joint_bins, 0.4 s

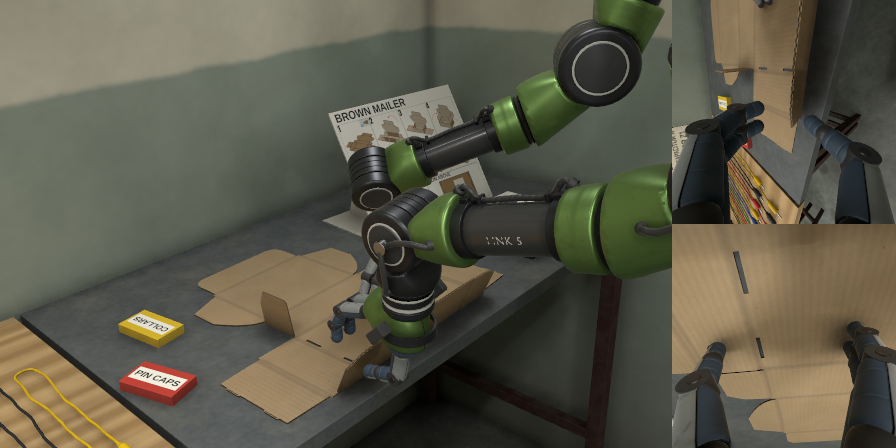R joints -26 15 52 -35 -87 -49, 482 -104 16, 9 0 -100, 10 99 1, 126, tips 0 -76 145, 12 75 146, -12 74 146. L joints -7 -26 102 6 -71 -5, 371 156 77, 68 -21 -70, -70 7 -71, 43, tips 0 31 145, 12 -30 147, -12 -30 147. Torso joints 797. Base. Camera -101 785 575, 57 -73 -38, -80 -60 -5

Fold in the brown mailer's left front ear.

128 128 128 128 128 128 239 128 128 128 128 128 128 128 128 128 130 134 114 128 140 125 88 128 128 128 128 128 128 128 128 128 128 128 128 128
